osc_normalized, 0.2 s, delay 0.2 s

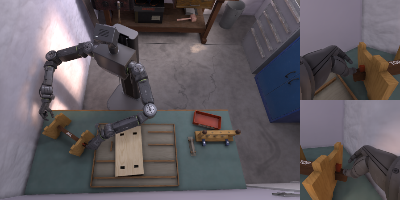R 643 -214 152, 31 57 -76, 95 -23 22, 13, tips 13 21 105, 13 58 105, 6 36 62, -9 34 55, -18 32 50. L 666 141 152, 23 -61 -76, -97 -10 -22, 6, tips 13 -26 105, 13 -53 105, 5 -37 62, -9 -33 56, -18 -33 50. Base. Camera 675 563 1306, -40 -16 -90, -46 89 5

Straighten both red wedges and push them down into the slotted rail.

[0.016, 0.030, 0.001, -0.067, 0.055, 0.028, 0.83, 0.000, 0.033, 0.000, 0.000, -0.023, 0.000, 0.000, 0.000, 0.000, 0.000, 0.000, 0.000, 0.000, 0.000, 0.000, 0.000, 0.000, 0.000, 0.000, 0.000, 0.000, 0.85, 0.000, 0.000, 0.000, 0.000, 0.000, 0.000, 0.000, 0.000, 0.000, 0.000, 0.000, 0.000, 0.000, 0.000, 0.000, 0.000, 0.000, 0.000]
